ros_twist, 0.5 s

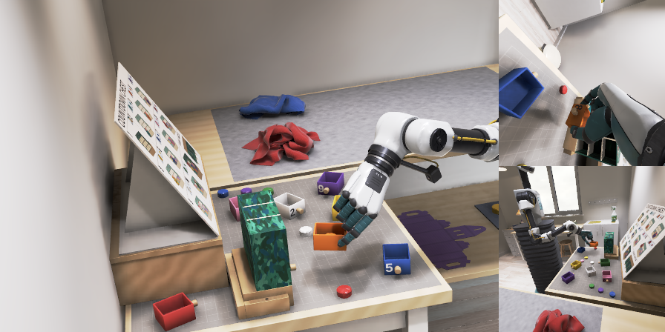R 502 -305 91, 48 -40 -79, 64 77 0, 29, tips 15 16 124, 15 75 125, 6 45 63, -10 43 56, -22 41 51. Base. Camera 1192 689 772, -42 -82 -40, -86 49 -11

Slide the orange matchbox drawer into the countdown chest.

twist: {linear: {x: 0.000, y: -0.001, z: 0.000}, angular: {x: 0.00, y: 0.00, z: 0.00}}
gripper: {position: 0.013}
thumb: {thumb_x: 0.000, thumb_y: 0.000, thumb_z: 0.000}
index: {index_x: 0.000, index_y: 0.000, index_z: 0.000}
middle: {middle_x: 0.000, middle_y: 0.000, middle_z: 0.000}
ring: {ring_x: 0.000, ring_y: 0.000, ring_z: 0.000}
little: {little_x: 0.000, little_y: 0.000, little_z: 0.000}
cmd_vel: {linear: {x: -0.062, y: -0.162}, angular: {z: 0.285}}
